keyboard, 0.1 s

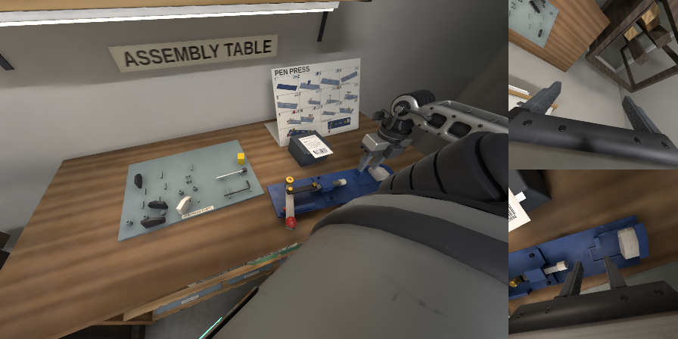R 369 402 377, 1 100 1, 98 -1 18, 38. L -480 -104 -27, -40 88 25, -65 -8 -76, 110. Base. Head -39 48. Camera 1336, 0 74 67, 100 0 0

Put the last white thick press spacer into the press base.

R> a24 s4 e1
